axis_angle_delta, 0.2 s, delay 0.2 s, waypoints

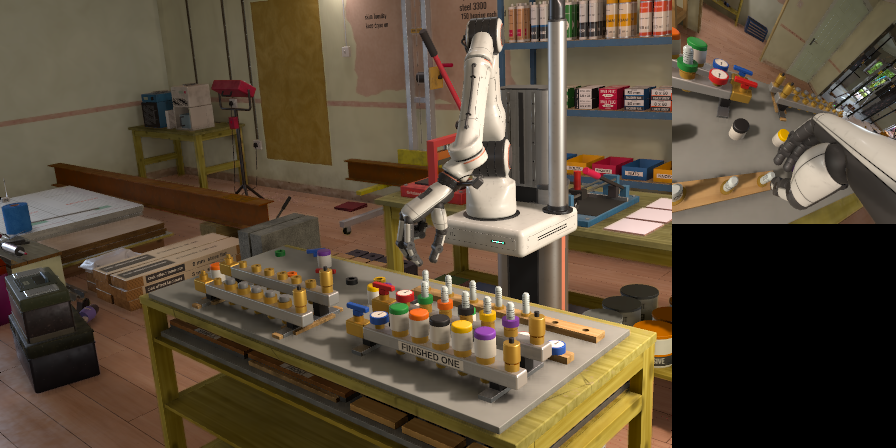R 487 84 122, 0 0 -100, 81 -58 -1, 19, tips 21 46 177, 34 87 178, 9 87 178, -14 57 94, -30 55 85. Base. Camera 1916 1269 742, -66 -70 -27, -71 70 -8

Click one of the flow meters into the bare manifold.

position: 0.0 0.0 -0.2; gripper: 1.9; thumb: 0.0 0.0 0.0; index: 0.0 0.0 0.0; middle: 0.0 0.0 0.0; ring: 0.0 0.0 0.0; little: 0.0 0.0 0.0
base: -0.1 0.1 0.0
